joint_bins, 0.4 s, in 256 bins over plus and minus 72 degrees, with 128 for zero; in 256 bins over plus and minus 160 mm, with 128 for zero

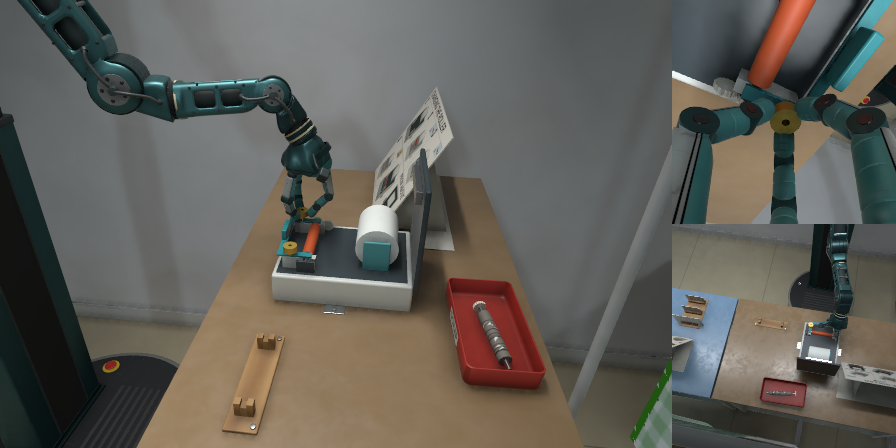R joints -16 21 72 -11 -59 -162, 537 115 892, -8 0 -100, -100 0 8, 20, tips 0 -17 152, 17 10 152, -15 9 152. Torso joints 819. Base. Camera 712 -728 1353, -11 86 -50, 99 14 2

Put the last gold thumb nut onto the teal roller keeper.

127 129 126 120 126 143 9 128 128 128 128 128 128 128 128 128 128 128 128 128
